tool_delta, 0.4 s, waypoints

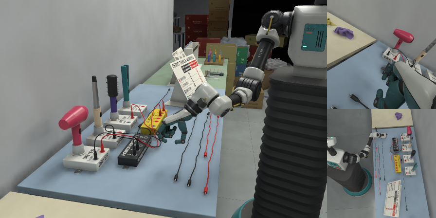R 25 469 909, -12 96 -26, -99 -10 8, 15, tips 17 26 106, 18 68 108, 6 44 74, -10 40 66, -21 39 60. Base. Camera 1379, 0 34 94, 100 0 0

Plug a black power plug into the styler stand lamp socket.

R528469582506523516499t500500500m500500500r500500500l500500500 B500500500
